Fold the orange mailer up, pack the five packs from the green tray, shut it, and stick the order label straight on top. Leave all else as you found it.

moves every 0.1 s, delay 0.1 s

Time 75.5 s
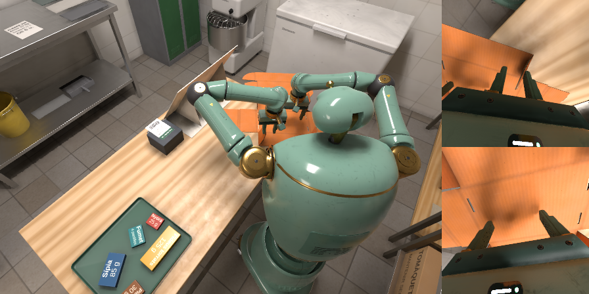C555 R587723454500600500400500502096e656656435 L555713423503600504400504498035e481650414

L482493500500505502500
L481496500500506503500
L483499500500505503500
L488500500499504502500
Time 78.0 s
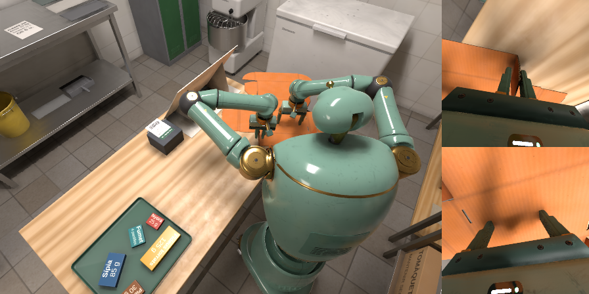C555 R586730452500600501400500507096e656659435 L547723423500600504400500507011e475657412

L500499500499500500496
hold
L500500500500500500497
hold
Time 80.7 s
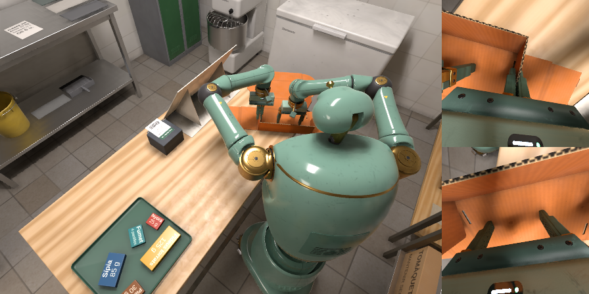C555 R586730452500600501400500508096e655659435 L549722451498595470400500508003e492659425

L501510509
L502511509
L501508506
L501505503
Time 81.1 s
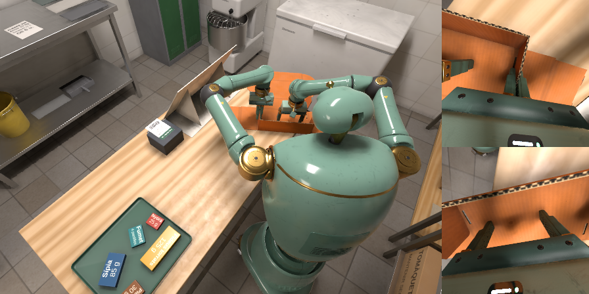C555 R586730452500600501400500508096e655659435 L549725453498595469400500508003e493661427

hold
L501503502501500500523
hold
hold
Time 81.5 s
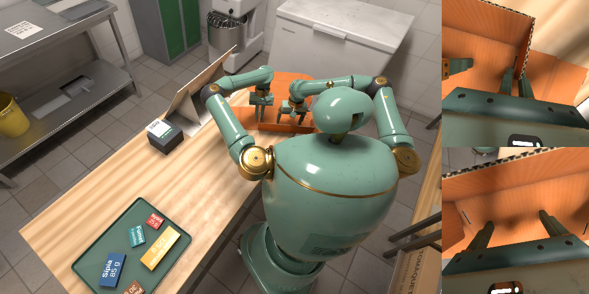C555 R586730452500600501400500508096e655659435 L549726454497595469400500508026e494662427

hold
R501504499499499500493 L500497499501501500500
R504492502499500500500 L500485499504506499500
R508477506499501500500 L500472498506511497500
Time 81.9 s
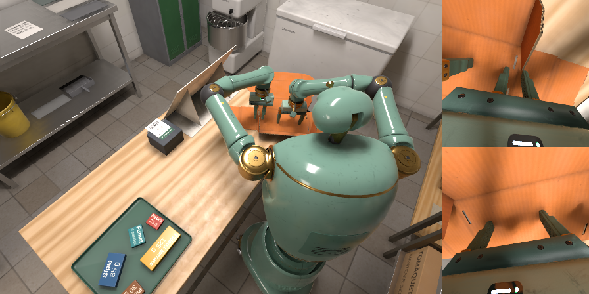C555 R587729453501600500400501508089e656658435 L549724454497596472401500511026e493660426

R512463512500502500493 L500465496507514496500
R517461518500503500500 L500465496507515497540
R523469526500502500493 L503468498507516497540
R528479532 L508473498507516497540
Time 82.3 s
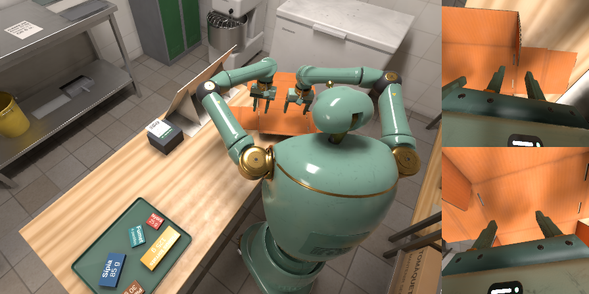C555 R596713463500600500401500512075e661651432 L550707453498599485407503536080e490653422

R530486535500500500493 L516483499506516498530
R532490536 L523493500505516498500e513504509
R532494535500500500493 L527499500505516498500
R530496534 L527501500505516498500
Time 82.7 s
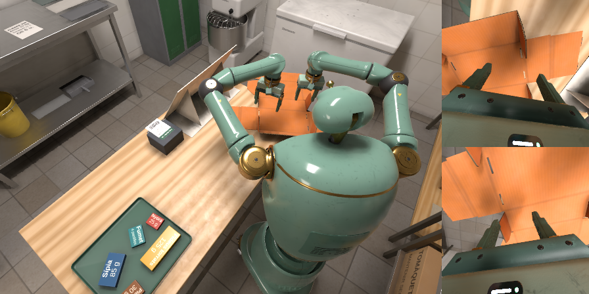C555 R608709476500600499401500512061e666652432 L559704453498600493417503556096e494653425

R524501529501500499493 L524503500505516498500
R519506523 L522508501505517498500
R510505513501500500493 L520521500504517499500
R503502504 L519532500502516500500
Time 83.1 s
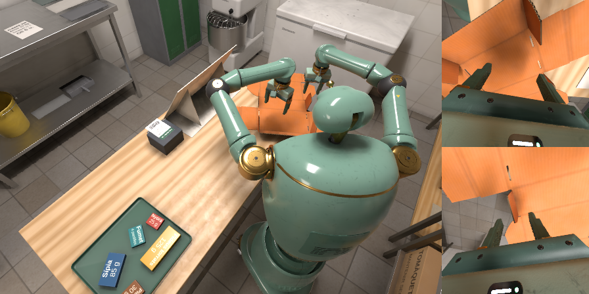C555 R616710486500600500401500512047e666656433 L570711453500600500436500577096e500659429

R500500500500500499493 L514538500501514500500
L509540500500513500500
R499500499500500500493 L506535499500510499500
L505526499500508499500
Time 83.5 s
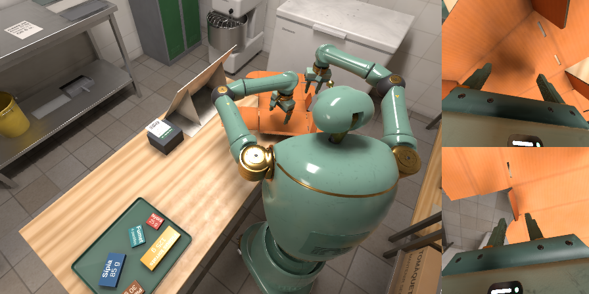C555 R616710486500600499401501512033e666656433 L573725453500600500449500586096e504671432

L503517499
L500512500
L499509500
L500506500
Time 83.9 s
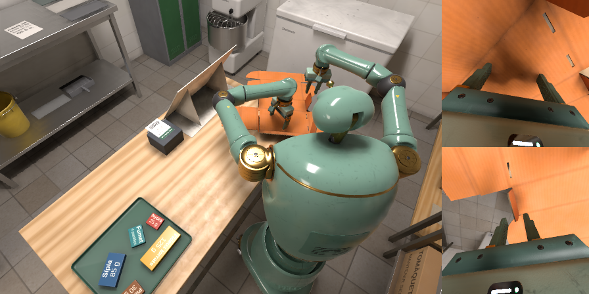C555 R616710486500600500401500512033e666656433 L574731453501600500453501588096e504676433

L500505499
L500505499501500501500
hold
hold
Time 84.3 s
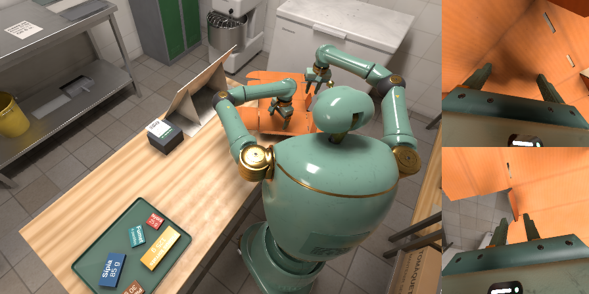C555 R616710486500600500401500512033e666656433 L574731453501600500453501588096e504676433

hold
R500499500
hold
R500498500
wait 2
R501500500
hold
R500505500
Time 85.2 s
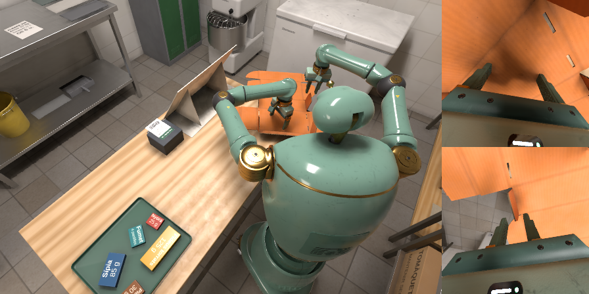C555 R616710486500600500401500512033e666656433 L574731453501600500453501588096e504676433

R500513500
R501519500500501500500
R501520500
R499518500
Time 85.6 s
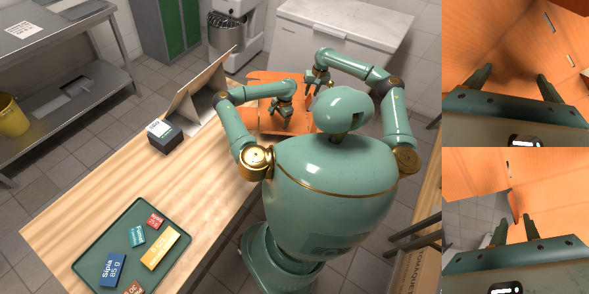C555 R616716486500600499401500512033e666660434 L574731453501600500453501588096e504676433

R499515500
R499509500
R500504500
hold
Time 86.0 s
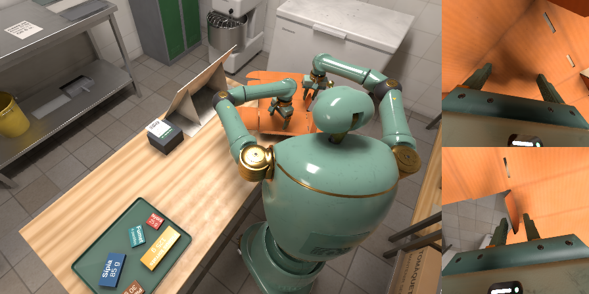C555 R616721486500600499401500512033e666662434 L574731453501600500453501588096e504676433

hold
R500500500500500500493
hold
R500500500500500500493
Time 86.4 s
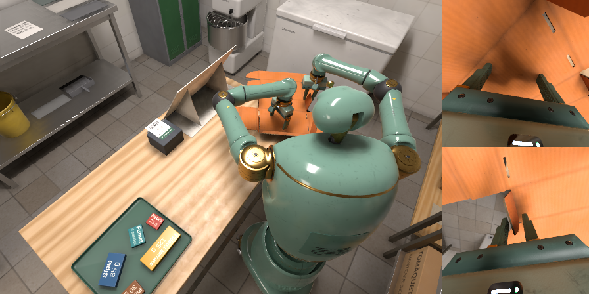C555 R616722486500600499401500512026e666662434 L574731453501600500453501588096e504676433

R500499500500500500493
R500499500500500500493
R500499500501500500493
R500500500501500500494
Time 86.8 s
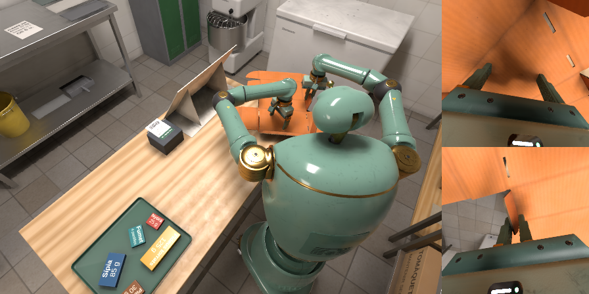C555 R616721487500600500401500512012e666662434 L574731453501600500453501588096e504676433

R501500500500500500500
R500500499499500500497
hold
R501500500500500500497
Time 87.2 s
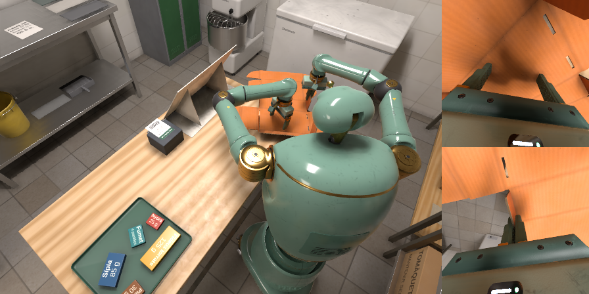C555 R616721486500600500401500512003e666662434 L574731453501600500453501588096e504676433

hold
R500497497501500500500
R498493492502500499504
R497489486503500499500 L499505500
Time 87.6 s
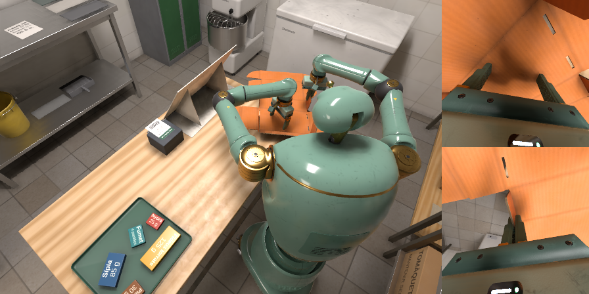C555 R616721485501600503401501512003e668661434 L574731453500600500454501589096e504676433

R495486479503500500500
R494487473503500501500
R493490468503499500500 L499506501
R491494465503498500500
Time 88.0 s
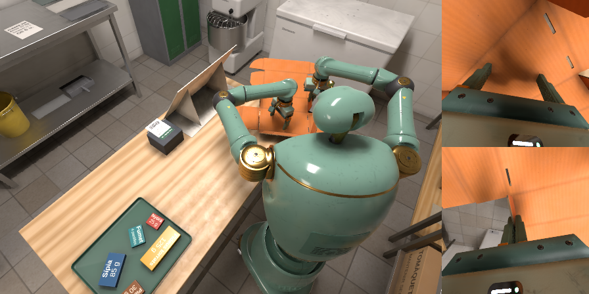C555 R615716474503599512401502514003e675655431 L574731453500600499454501589096e504676433

R491499465504498501504
R492505467504498501500
R492512469503498500500
R493516475503499500500
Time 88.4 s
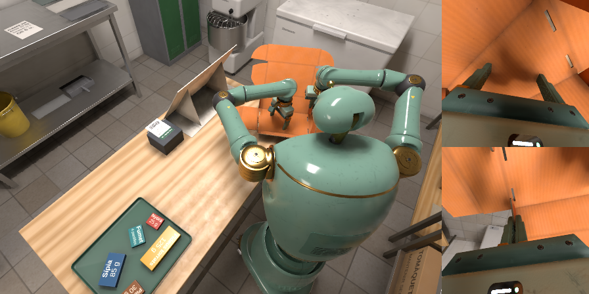C555 R613716464504598521401501513003e679651428 L574731453500600499454501589096e504676433

R495519482502499501500
R497517490500498501500
hold
hold
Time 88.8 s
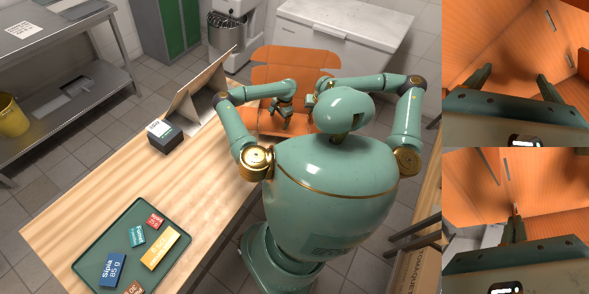C555 R613720459504597524401500513003e680652428 L574731453501600500454501589096e504676433

R498508500
hold
R498506500
R499503501
